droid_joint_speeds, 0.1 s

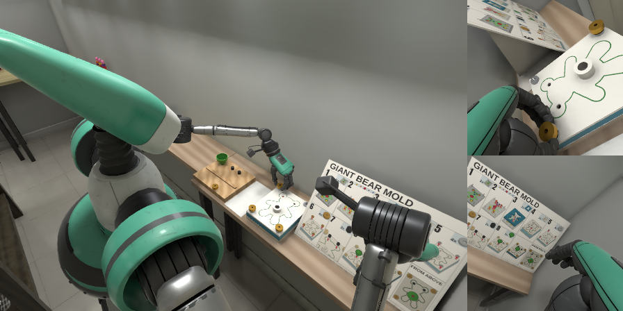R joints 2 66 46 128 78 -106 20, 338 -400 369, 0 0 -100, 100 0 0, 96, tips 15 -12 123, 21 106 124, 4 106 125, -13 107 122, -28 104 102. L joints 68 31 -75 67 99 -59 -54, 557 80 68, 0 1 -100, -20 98 1, 20, tips 16 -30 124, 24 -64 125, 6 -65 125, -10 -42 57, -22 -42 51. Torso joints 348. Base. Camera -12 -479 810, 42 68 -60, 83 -55 -3

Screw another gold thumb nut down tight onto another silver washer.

[0.00, 0.00, 0.00, 0.01, 0.00, 0.00, 0.01, 0.00, 0.000, 0.000, 0.000, 0.000, 0.000, 0.000, 0.000, 0.000, 0.000, 0.000, 0.000, 0.000, 0.000, 0.000, 0.000, -0.05, 0.16, -0.03, 0.29, -0.16, 0.30, 0.50, 0.79, 0.005, 0.026, 0.006, 0.000, -0.015, 0.005, 0.000, -0.015, 0.005, 0.001, 0.010, 0.000, 0.000, 0.000, 0.000, 0.000, 0.000, 0.000, 0.00]
